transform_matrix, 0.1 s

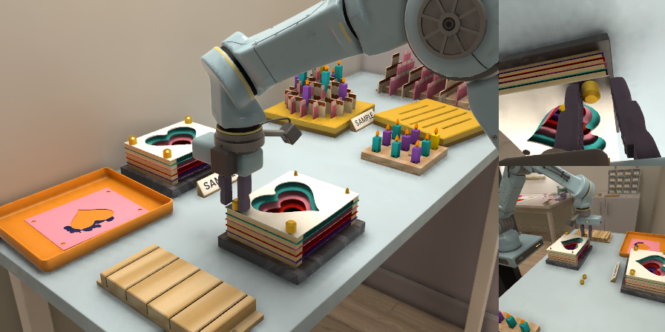R 632 -46 885, 0 0 -100, 100 -1 0, 24. Base. Camera 172 467 1264, 59 -69 -42, -76 -65 -2
matrix: 0.014 1.000 0.001 0.632 1.000 -0.014 0.001 -0.046 0.001 0.001 -1.000 0.885; gripper: 0.024
base: 0.000 0.000 0.000

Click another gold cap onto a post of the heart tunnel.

matrix: 0.014 1.000 0.002 0.631 1.000 -0.014 0.001 -0.046 0.001 0.002 -1.000 0.885
